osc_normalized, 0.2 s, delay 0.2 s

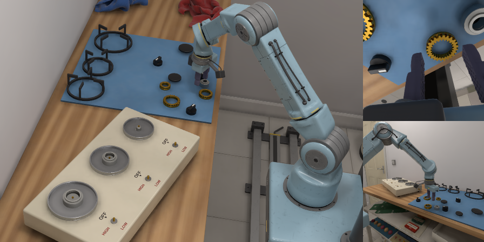R 452 -374 72, 2 0 -100, -46 -89 0, 43. Base. Camera 421 1277 1252, 3 -77 -64, -99 -12 9

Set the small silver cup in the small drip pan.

[-0.025, -0.066, -0.030, 0.005, 0.002, -0.013, -0.18, 0.000, 0.000, 0.000]
